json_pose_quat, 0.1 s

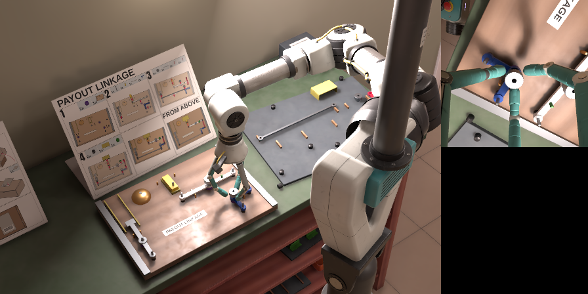R 425 -103 56, 0 -1 -100, 97 -26 0, 28, tips 0 -21 200, 18 10 200, -18 10 200. Base. Camera -371 800 1395, 49 -53 -70, -76 -65 -4
{"arm": {"position": [0.425, -0.103, 0.056], "rotation": [0.002, 0.793, 0.609, -0.002], "gripper": 0.028, "thumb": [0.000, -0.021, 0.200], "index": [0.018, 0.010, 0.200], "middle": [-0.018, 0.010, 0.200]}, "base": [0.000, 0.000, 0.000]}

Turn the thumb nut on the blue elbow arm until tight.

{"arm": {"position": [0.425, -0.103, 0.057], "rotation": [0.002, 0.544, 0.839, -0.001], "index": [0.017, 0.010, 0.200], "middle": [-0.017, 0.010, 0.199]}}
